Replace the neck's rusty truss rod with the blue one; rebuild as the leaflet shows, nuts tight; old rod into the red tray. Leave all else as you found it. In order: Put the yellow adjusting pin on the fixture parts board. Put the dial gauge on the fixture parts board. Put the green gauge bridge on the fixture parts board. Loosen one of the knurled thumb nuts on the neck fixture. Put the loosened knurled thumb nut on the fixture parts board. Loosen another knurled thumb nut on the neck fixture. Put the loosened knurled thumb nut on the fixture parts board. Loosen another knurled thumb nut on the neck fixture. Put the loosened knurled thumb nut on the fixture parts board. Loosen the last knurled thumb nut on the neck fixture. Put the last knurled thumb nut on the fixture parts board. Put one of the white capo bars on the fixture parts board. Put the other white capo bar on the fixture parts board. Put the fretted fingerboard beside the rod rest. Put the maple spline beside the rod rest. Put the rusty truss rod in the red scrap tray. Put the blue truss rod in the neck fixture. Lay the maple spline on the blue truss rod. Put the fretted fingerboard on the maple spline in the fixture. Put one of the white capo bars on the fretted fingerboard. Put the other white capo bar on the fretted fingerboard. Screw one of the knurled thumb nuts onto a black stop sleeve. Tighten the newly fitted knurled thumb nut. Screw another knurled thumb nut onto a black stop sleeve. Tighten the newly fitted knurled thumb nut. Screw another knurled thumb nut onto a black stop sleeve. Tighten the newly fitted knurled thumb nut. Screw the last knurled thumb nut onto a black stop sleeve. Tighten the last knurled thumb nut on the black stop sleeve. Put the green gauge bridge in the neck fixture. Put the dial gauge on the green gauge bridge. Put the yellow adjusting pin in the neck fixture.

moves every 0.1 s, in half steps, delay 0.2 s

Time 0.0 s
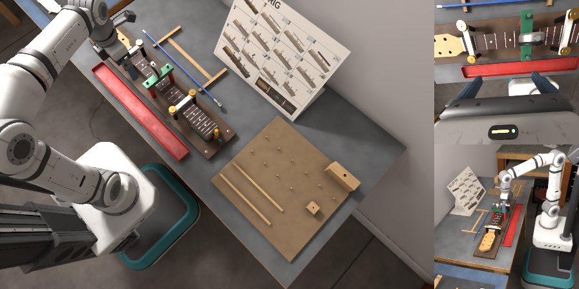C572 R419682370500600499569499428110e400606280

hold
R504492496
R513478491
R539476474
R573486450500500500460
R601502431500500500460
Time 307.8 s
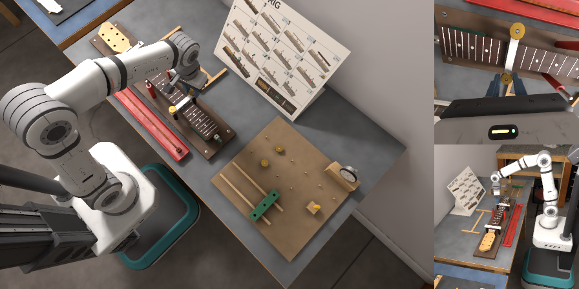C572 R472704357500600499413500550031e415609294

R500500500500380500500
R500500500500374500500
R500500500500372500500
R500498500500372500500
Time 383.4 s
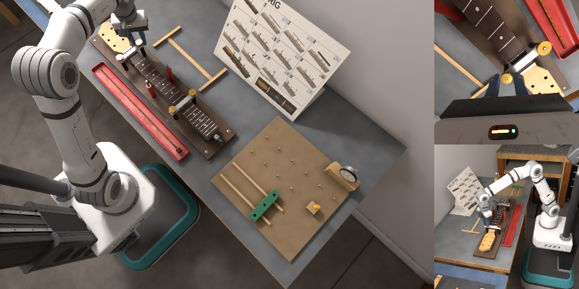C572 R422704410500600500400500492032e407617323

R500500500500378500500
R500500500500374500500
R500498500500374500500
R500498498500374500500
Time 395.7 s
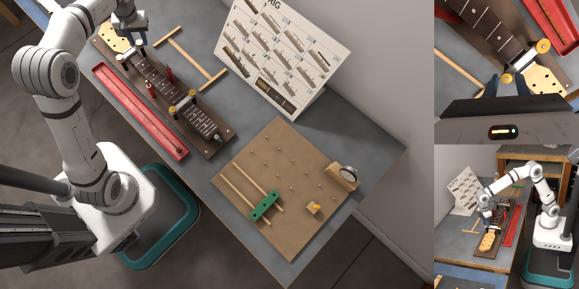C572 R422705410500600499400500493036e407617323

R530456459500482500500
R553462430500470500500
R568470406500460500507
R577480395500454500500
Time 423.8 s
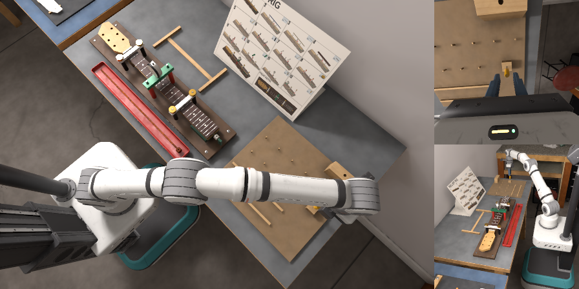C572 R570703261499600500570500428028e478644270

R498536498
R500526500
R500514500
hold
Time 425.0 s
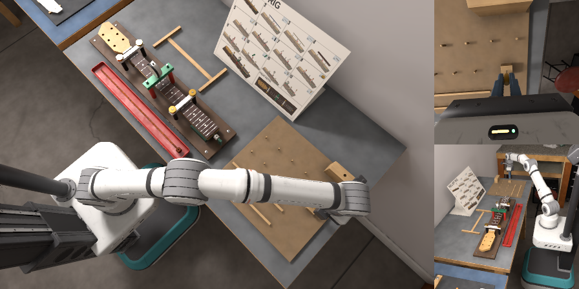C572 R570711261499600500570500428012e478644270

hold
R500486500
R498468500
R498448500
R493438507
R467438526
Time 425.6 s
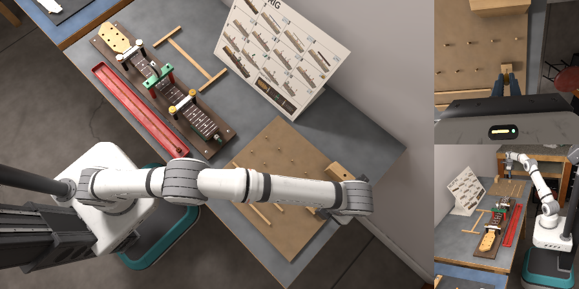C572 R570707261499600500570500428011e478644270

R437448547
R411464568
R398480579
R390490586500500502500
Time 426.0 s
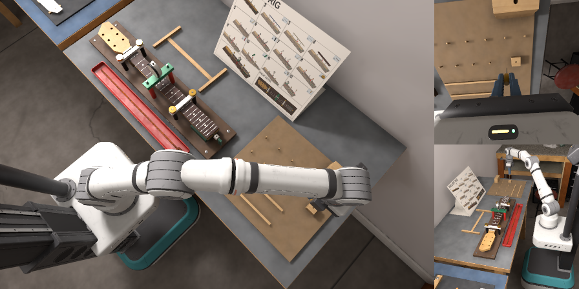C572 R562696267500600499570500428011e471636272

R386490586
R388492586
R388492586498500504500
R388490586
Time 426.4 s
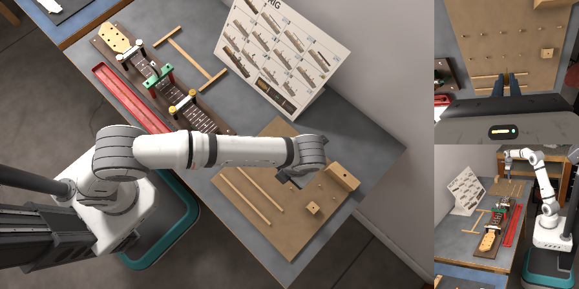C572 R539694284499600499570500428011e450620279

R390490586
R390490584
R390492584
R396498581500500502500
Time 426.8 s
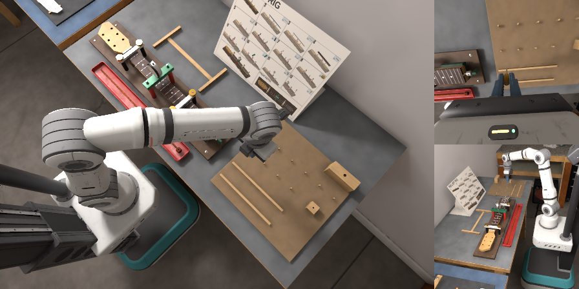C572 R516692302498600498570500428011e431611283

R407504572
R437514551
R465520528
R489516511500500502500
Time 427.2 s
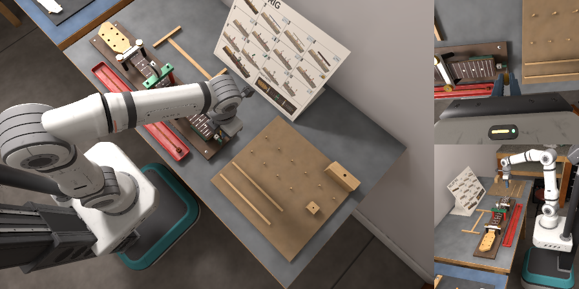C572 R496692317498600497570499428011e416607284

hold
hold
R500498500
R500500500
R500504500
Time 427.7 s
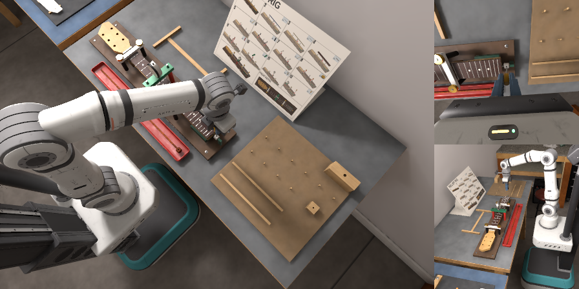C572 R493695320497600498570500428011e414607284

R500508500
R500508500
R500508500
R500510500
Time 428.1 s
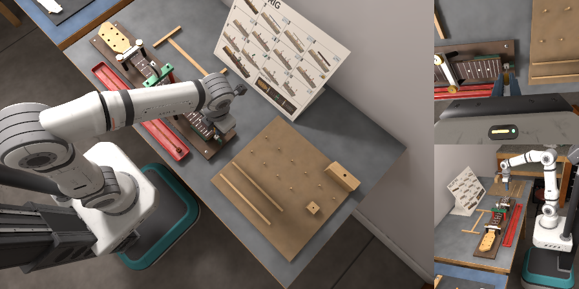C572 R493696320497600498570500428011e414607284

R500512500
R500510500
R500510500
R500510500
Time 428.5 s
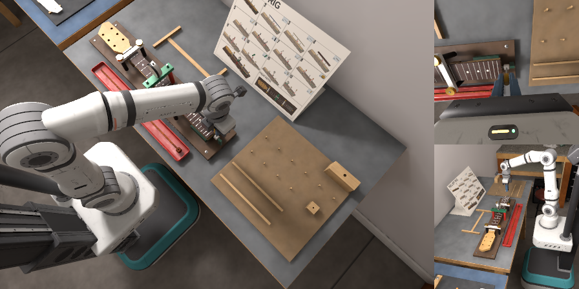C572 R493698320497600498570500428011e415607284

R500512500
R500512500
R500510500
R500506500
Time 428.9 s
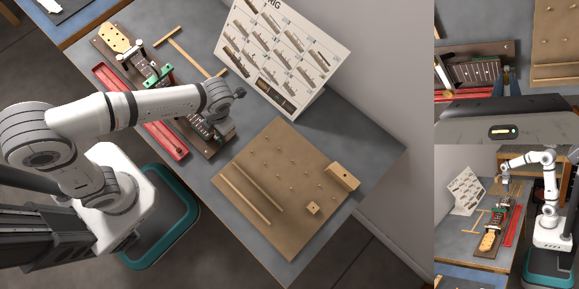C572 R493700320497600498570500428011e415608284

hold
hold
R500500500500500500513
hold
hold
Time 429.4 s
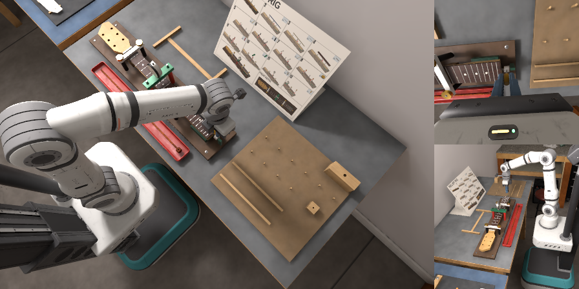C572 R493701320497600498570500428011e416608285

hold
R500498500
hold
hold
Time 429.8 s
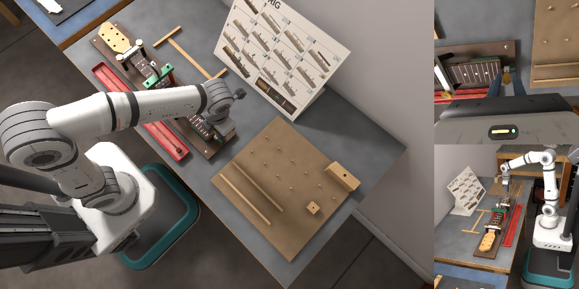C572 R493701320497600498570500428024e416608285

hold
R500488500500500500526
R500474500
R500448500
R500426500
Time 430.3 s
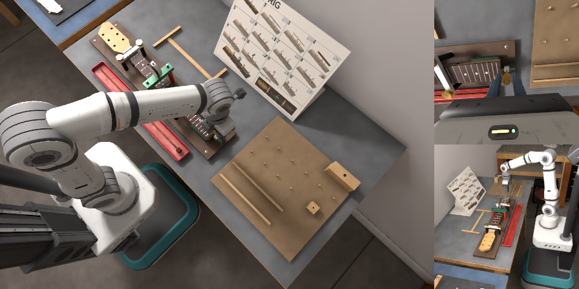C572 R493700320497600498570500428024e416608285

R500414500502500498500
R500416500504500498500
R500438500504500498500
R500460500
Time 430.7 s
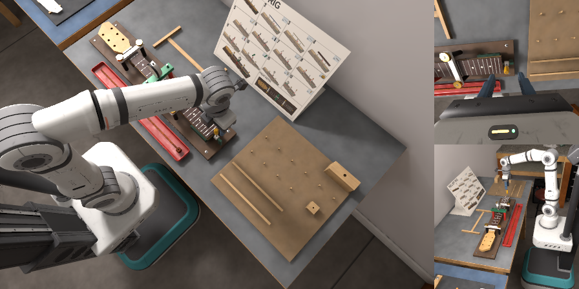C572 R493687320498600498570500428050e412607283

R500482500
hold
hold
hold
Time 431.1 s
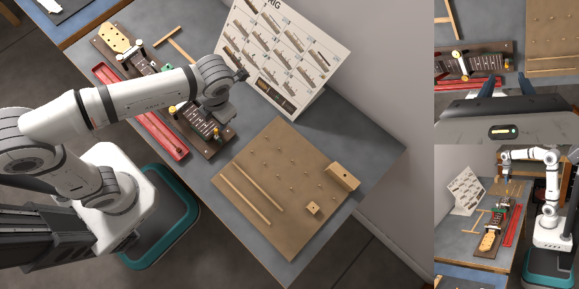C572 R493677320499600500570500428050e409607282

hold
hold
hold
hold
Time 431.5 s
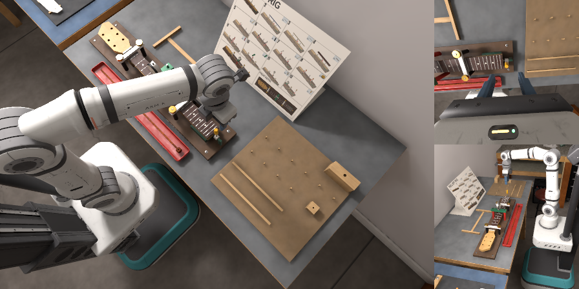C572 R493677320499600500570500428050e409607282

hold
hold
hold
